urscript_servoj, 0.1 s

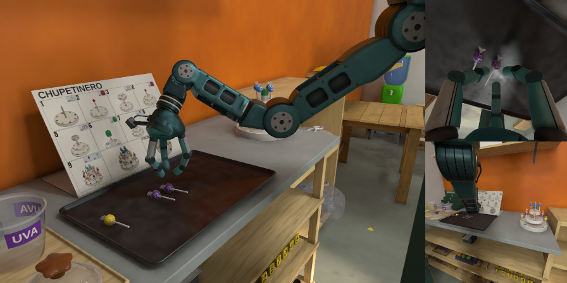R joints -51 45 75 32 -94 135, 380 465 891, 0 0 -100, 27 -96 0, 29, tips 0 -23 152, 20 11 152, -20 11 152. Torso joints 600. Base. Camera -341 796 1237, 79 -51 -33, -55 -84 -1
servoj([-0.8942, 0.7887, 1.3175, 0.5517, -1.6418, 2.3641])
rq_move(205)
set_thumb([0.000, -0.023, 0.152])
set_index([0.020, 0.011, 0.152])
set_middle([-0.020, 0.011, 0.152])
set_torso([0.600])
set_base([0.000, 0.000, 0.0000])

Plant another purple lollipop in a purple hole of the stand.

servoj([-0.8939, 0.7836, 1.3111, 0.5513, -1.6320, 2.3580])
set_index([0.020, 0.012, 0.152])
set_middle([-0.019, 0.011, 0.152])
